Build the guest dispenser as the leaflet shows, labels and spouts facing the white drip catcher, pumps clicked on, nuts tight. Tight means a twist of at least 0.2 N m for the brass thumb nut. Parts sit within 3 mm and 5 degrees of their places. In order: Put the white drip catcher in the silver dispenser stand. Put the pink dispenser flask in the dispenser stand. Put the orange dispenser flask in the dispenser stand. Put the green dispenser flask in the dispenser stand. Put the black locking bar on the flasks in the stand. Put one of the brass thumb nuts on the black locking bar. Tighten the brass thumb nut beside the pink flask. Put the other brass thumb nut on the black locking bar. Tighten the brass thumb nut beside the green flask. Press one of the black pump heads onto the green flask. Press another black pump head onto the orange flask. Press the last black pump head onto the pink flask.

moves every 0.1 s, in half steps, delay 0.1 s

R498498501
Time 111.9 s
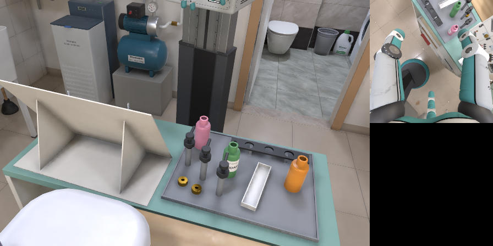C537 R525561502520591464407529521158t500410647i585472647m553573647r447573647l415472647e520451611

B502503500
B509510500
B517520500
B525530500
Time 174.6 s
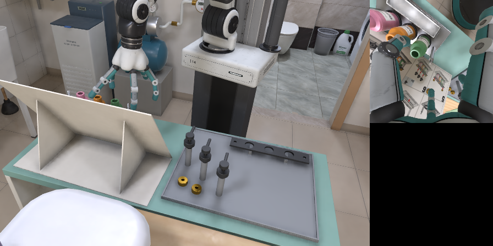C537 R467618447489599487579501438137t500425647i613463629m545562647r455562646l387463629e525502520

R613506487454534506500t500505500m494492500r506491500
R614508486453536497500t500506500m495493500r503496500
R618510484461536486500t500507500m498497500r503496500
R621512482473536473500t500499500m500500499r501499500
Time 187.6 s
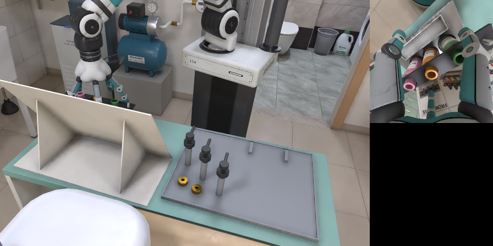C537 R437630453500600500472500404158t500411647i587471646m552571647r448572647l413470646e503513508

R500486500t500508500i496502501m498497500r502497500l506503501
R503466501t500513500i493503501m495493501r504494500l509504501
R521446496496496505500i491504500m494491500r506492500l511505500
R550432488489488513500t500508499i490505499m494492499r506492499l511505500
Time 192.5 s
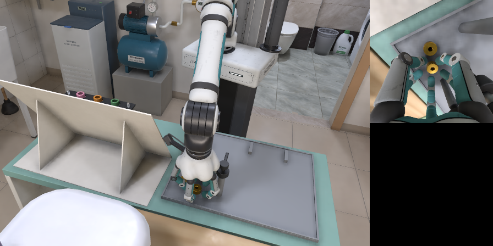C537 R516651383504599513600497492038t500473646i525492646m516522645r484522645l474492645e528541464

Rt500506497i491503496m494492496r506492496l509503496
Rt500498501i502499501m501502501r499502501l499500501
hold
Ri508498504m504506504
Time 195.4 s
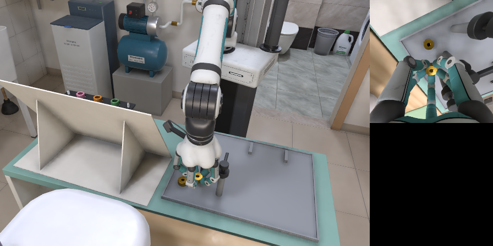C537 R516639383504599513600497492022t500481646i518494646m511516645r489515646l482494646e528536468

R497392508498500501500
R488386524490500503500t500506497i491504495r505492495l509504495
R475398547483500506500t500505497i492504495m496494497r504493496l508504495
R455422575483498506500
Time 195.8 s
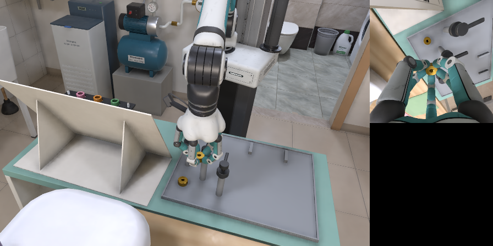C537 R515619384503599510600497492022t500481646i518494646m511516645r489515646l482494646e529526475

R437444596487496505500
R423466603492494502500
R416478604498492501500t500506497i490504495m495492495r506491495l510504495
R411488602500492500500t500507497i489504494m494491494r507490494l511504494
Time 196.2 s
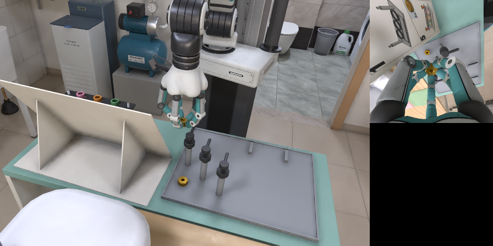C537 R503606402500600499600500495022t500482645i518494646m511516646r489516646l482494645e528511496

R405494599500492500500t500508496i487504493m493490493r508489493l512505493
R401500596503492501500m493490494
R399502592503492501500i488505493
R395506588501492502500r507489493
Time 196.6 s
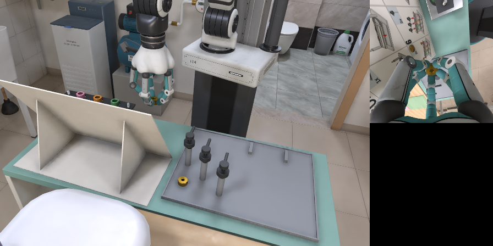C537 R483605423500600499600500501022t500482645i518494645m511516645r489515646l482494645e525505508

R390510584501492502500
R387512578501492502500
R387514574501492502500
R385518570501494502500
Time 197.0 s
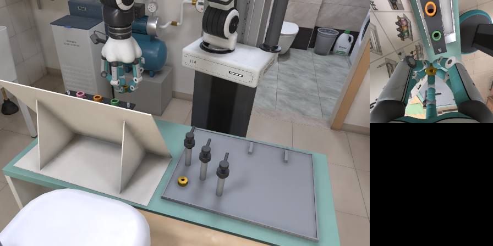C537 R460607440500600499600500507022t500482645i518494645m511516645r489515646l482494645e519505513

R384520567501494502500
R381522561500492500500
R380524555500492500500
R384528546
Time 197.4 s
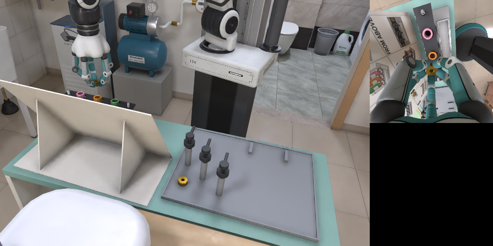C537 R435612453500600499599500512022t500482645i518494645m511516645r489515646l482494645e508509513

R395532536501498502500
R425532525
R457528513
R484514504
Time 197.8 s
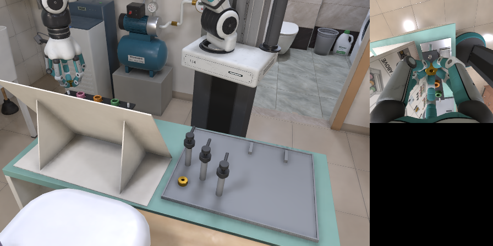C537 R413619461501600500599499515022t500482645i518494645m511516645r489515646l482494645e493517510

Rt500504498i493503497m496494497r505493496l508503496
hold
R503498501501498502500
Ri492504496
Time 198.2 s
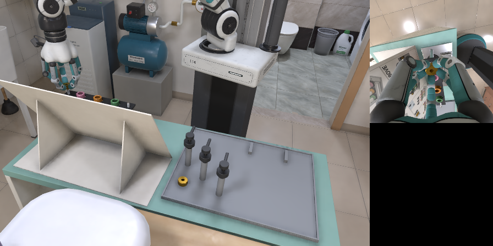C537 R411621462500600500599500515022t500481645i518494646m511516645r489515646l482494645e492519510

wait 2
R503498501
hold
R504498500
R504498500
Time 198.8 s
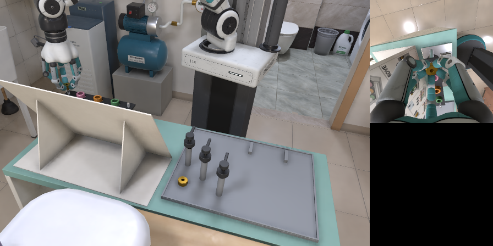C537 R411621461500600500599500516022t500481645i518494646m511516646r489515646l482494645e492519510

hold
hold
R503502501
R503508501497502499500
R503516501
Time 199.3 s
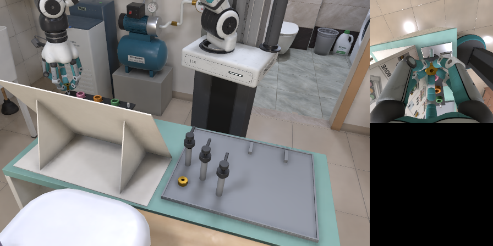C537 R411621461500600500599500516022t500481645i518494646m511516646r489515646l482494645e492518510

R501518502500500500500
R503518501
R503522501500506500500t500505498i491503495m495492496r506491495l509505495
R502520504500534500500t500506497i489504494m495491495r507490494l511505494
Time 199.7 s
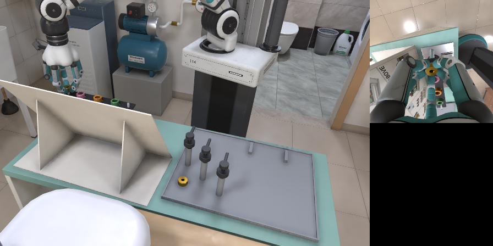C537 R411623461500600499599500515022t500482645i518494645m511516645r489515646l482494645e491519509

R503516505499568498500t500507497i489505494m494489494r507488493l513505493
R502516504501590497500t500508496i488505494m493490494r508489493l512504494
R503516505501602497500
R505516504499606498500
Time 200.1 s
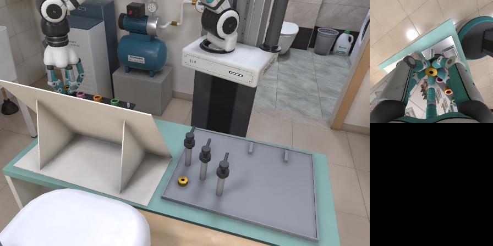C537 R411624461499600499594501465021t500482645i517493645m511515645r489516645l482494645e491519509

R505516504499606498500
R505516504501606497500
R505516504501606497500
R505516504499606498500
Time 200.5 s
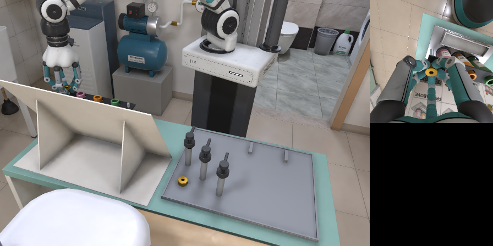C537 R411624461499600499551500414021t500482645i517493644m511515645r489516646l482495645e491519509

R506514504499606498500
R506514504501608497500
R504512500499608498500
R504502500500606500500
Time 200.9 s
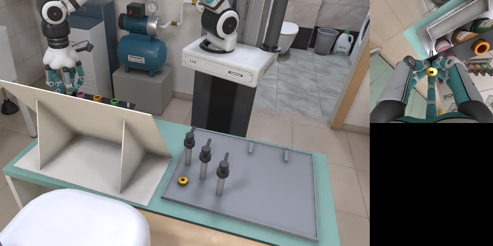C537 R411626461499600500477500403022t500482645i517493645m511516645r489516646l482494645e491520509

R505498502500606500500
R504498500500606500500
R504498500499606498500
R504498500499608498500t500509495i487505493m494491494r507490494l512505493
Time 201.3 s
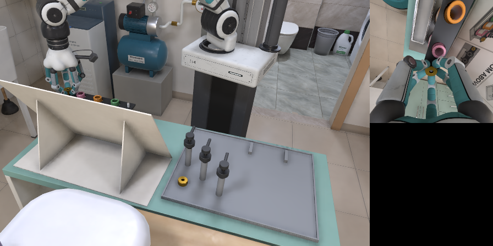C537 R411626461499600501415500447021t500481645i517493645m511515645r489515645l482494645e491520509

R504498500500610500500
R504498500500610500500
R504498500498610501500
R504498500498612501500
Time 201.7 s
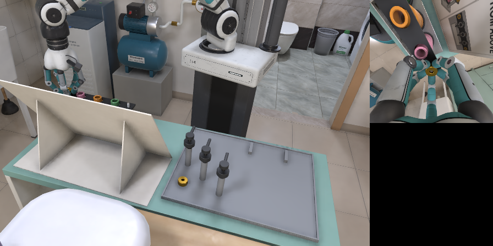C537 R411626461500600501403500522022t500482645i517493645m511515645r490516645l482495645e490520509

R504498500499612498500
R504498500499612498500
R504498500500610500500i486506492m492490494l511503495
R504498500498610501500
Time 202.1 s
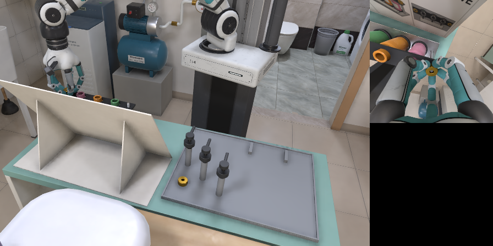C537 R411626461501600501449500586022t500482645i517493646m512515645r490516645l482495645e490520509

R504498500498610501500
R504498500500608500500
R504498500500594500500
R504498500500574500500m491490493r505489494
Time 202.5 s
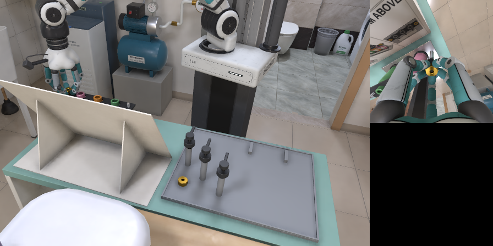C537 R411626461501600500525500597022t500482645i517493646m512515645r490516645l483495645e490520509

R504498500498546501500
R504498500500522500500
R504498500500508500500
Ri486507491r505490495
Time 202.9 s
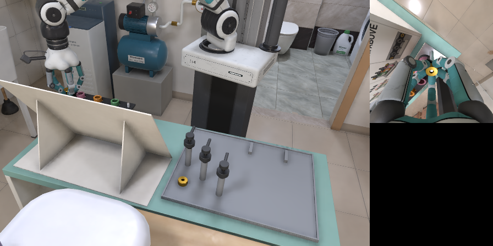C537 R411626461501600500559500581022t500482645i517493646m512515645r490516645l483494645e490520509

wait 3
Rt500506497i490504494m494494496r503493497l507502496
R504496500t500501499i498501499m499498499r501498499l502501499
Rt500499500i501500500m500501500r500501500l499500500
R504496500m500501500
Rt500499500m500501500r499501500l499500500
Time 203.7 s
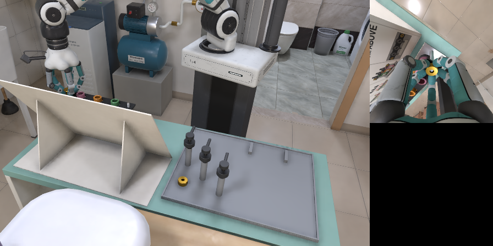C537 R411626461501600500559500581024t500480646i520492646m513516646r490517645l482494645e490520509

Ri500500499l499500500
R503496501t500499499i500500499m500501499l498499500
R503494501500494500500
R501490502500466500500l499500500
R499488503500432500500
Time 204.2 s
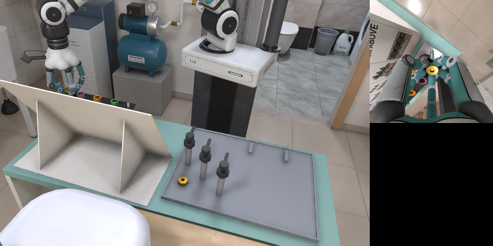C537 R412626461501600500558500582027t500479645i521492646m513518645r489517645l480494645e491520509

R501490502500410500500
R501496502500400500500
R501498502500394500500t500499501i501500500m500500501r498501500l499499500
R502498504500392500500t500498502i502500501m501501501r497502501l498499501
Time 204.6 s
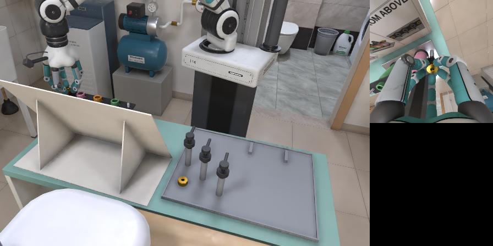C537 R411624461500600500502500600027t500479645i521492646m513518645r489518645l480494645e491520509

R504498503500390500500t500498502m501501501
R503498501500390500500t500498501l498499501
R501500502500390500500i501501500
R501500502500392500500
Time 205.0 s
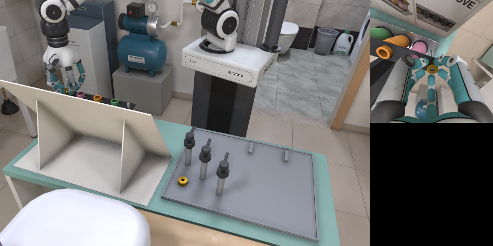C537 R412624461500600501429500571031t500477647i522492646m514519646r486519646l478493646e491519509

R501498502500394500500
R501498502500396500500
R502498504500396500500
R502498504500394500500
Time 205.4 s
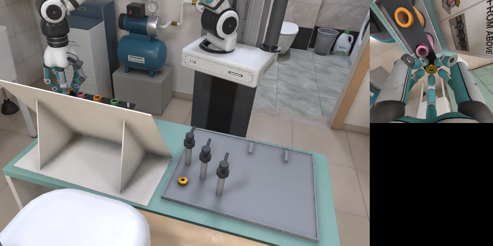C537 R411624461500600501400500500032t500476647i523493646m514519646r486519646l477492646e491519509

R501498502500394500500
R501498502502396499500
R501498502500396500500
R503498501500394500500
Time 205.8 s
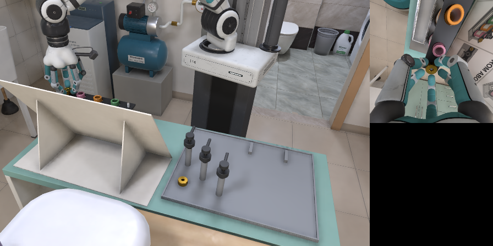C537 R411624462500600501428500430032t500476647i523493646m514519646r486519646l477492646e491519509

R501498502500394500500
R501498502500394500500
R501500502500396500500
R503498501500396500500
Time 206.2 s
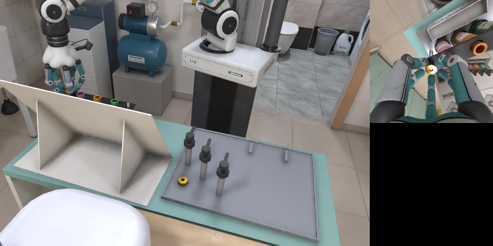C537 R411624462500600500508500400032t500476647i523493646m514519646r486519646l477492646e491519510

R503498501500394500500
R501498502500394500500
R501500502498400501500
R501502502498412501500
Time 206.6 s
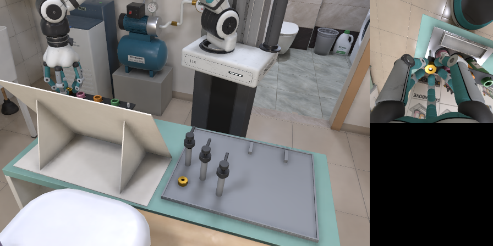C537 R411624462500600500568500427032t500476647i523493646m514519646r486519646l477492646e491519509

R501502502501428502500
R501504502501456502500
R503502501500480500500
R503500501
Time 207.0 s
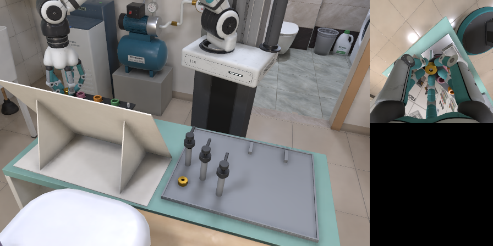C537 R411625461500600500596500470032t500476647i523493646m514519646r486519646l477492646e491519509

R501498502500498500500
hold
hold
hold
R501502502t500503500i498500500m499499500r501499500l502501500
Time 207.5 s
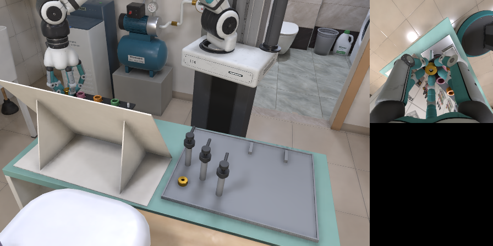C537 R411625462500600500596500474032t500476647i523493646m514519646r486519646l477492646e491520509

R501504502t500505500i496501500m498497500r502497500l504502500
R501504502t500505500
R501500502500502500500t500504500i496501500m497497500r502496500l504501500
R501500502500516500500t500502499i498501499m499498499r501498499l503501499
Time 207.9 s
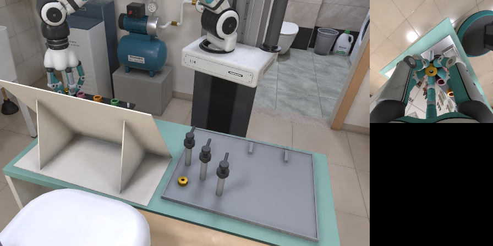C537 R411626462500600500596500473025t500480647i519494647m512516646r488517646l481494647e490520509

R503500501500534500500t500506496i493502496m496495496r504494496l507502496
R503500501500560500500t500509495i489504494m493491494r507491494l511503494
R503498501500582500500t500507496i492503495m494494495r505493495l509502495
R503498501500596500500m494494496l509502495
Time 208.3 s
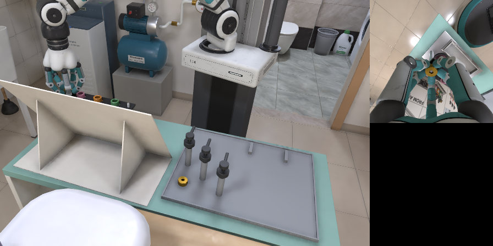C537 R411627462500600500583500444022t500481646i518494645m512515645r489516645l482495646e490520509

R503498501500602500500t500509496i490504495m493492495r506491495l511502494
R504496503500606500500t500510495i489504494m492491494r507490494l513503493
R504496503500606500500
R503496501498606501500
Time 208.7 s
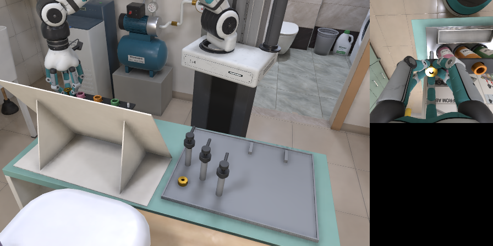C537 R411627462500600500522500402022t500481646i517494645m511515645r489516645l482495645e491520509

R503496501498606501500l513502493
R503496501500606500500
R503496501500606500500
R503496501500606500500
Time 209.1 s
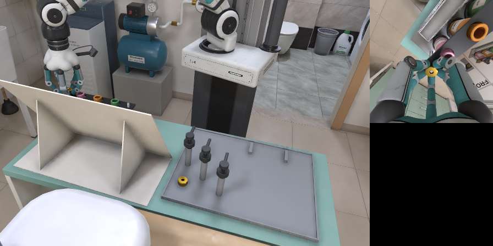C537 R411627462499600501447500415022t500482646i518494645m511515645r489516645l482495645e491520509

R503496501498606501500
R503496501498606501500
R503496501500606500500
R503496501499606498500
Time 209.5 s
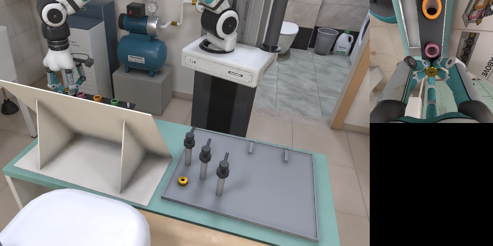C537 R411627462500600501403500477022t500482646i518495645m512515645r489516645l482495645e491520509

R503496501500606500500
R503496501500606500500
R503496501498606501500
R501496502498606501500
